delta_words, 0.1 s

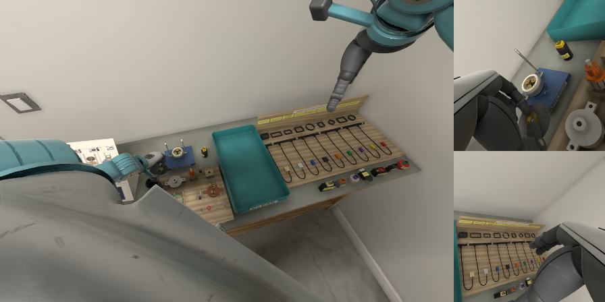R 225 204 310, 0 100 0, 55 0 84, 96, tips 15 -12 123, 21 106 124, 4 106 125. L -286 659 400, 1 100 3, -17 3 -99, 6, tips 18 -32 106, 18 -61 108, 6 -44 65. Base. Camera 781, 0 79 61, 100 0 0

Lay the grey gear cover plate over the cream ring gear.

R right 0 L right 11 up 23 away 53 cw 2 close 4t500499499i500504498m500500500 B500500500
